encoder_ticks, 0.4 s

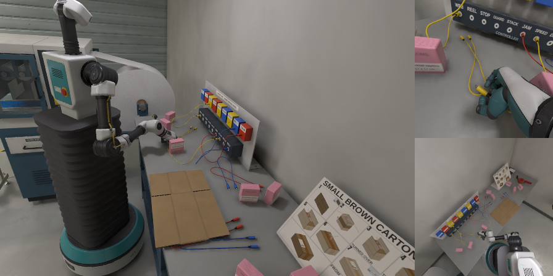R joints -24 17 118 -1 -53 60, 358 -298 0, 26 32 -91, 77 -63 0, 13, tips 17 27 107, 17 67 108, 7 43 74, -10 40 66, -21 39 59. Torso joints 435. Base. Camera -700 -1125 764, 79 40 -47, 50 -86 9
1778,2239,3396,2041,1443,2735,13,17,27,107,17,67,108,7,43,74,-10,40,66,-21,39,59,435,0,0,2048

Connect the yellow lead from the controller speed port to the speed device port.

1780,2236,3385,2039,1452,2734,14,17,27,107,17,68,108,6,43,74,-10,40,66,-21,39,59,435,0,0,2048
